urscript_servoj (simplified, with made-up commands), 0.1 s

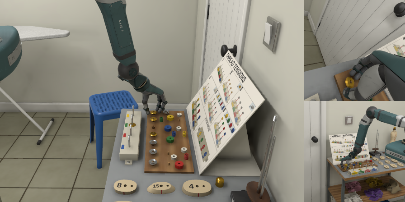R joints -16 72 96 -24 0, 593 169 27, 0 0 -100, 96 28 0, 32, tips 15 23 124, 21 70 126, 4 70 126. Torso joints 819. Camera 329 -836 615, 22 86 -46, 97 -25 0
servoj([-0.2790, 1.2496, 1.6765, -0.4259, 0.0000])
rq_move(170)
set_thumb([0.015, 0.023, 0.124])
set_index([0.021, 0.070, 0.126])
set_middle([0.004, 0.070, 0.126])
set_torso([0.819])

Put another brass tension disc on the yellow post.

servoj([-0.2794, 1.2606, 1.6685, -0.4313, 0.0005])
rq_move(168)
set_middle([0.004, 0.071, 0.126])
